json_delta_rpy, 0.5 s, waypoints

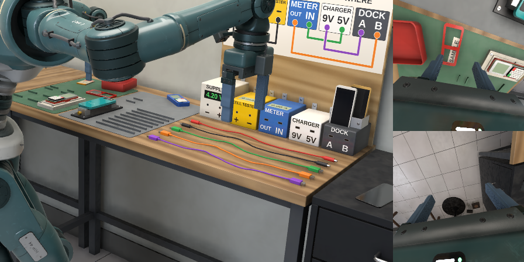R 375 -481 263, -1 0 -100, 89 46 -1, 110. L 395 563 75, 0 -1 -100, -84 -55 1, 64. Base. Camera -220 -1442 594, 43 84 -32, 90 -44 6

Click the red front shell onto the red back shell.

{"right": {"position": {"x": -0.2, "y": -0.3, "z": -0.2}}, "left": {"position": {"x": 23.0, "y": 12.6, "z": -20.2}, "rotation": {"roll": 0.6, "pitch": -0.4, "yaw": 0.3}}}
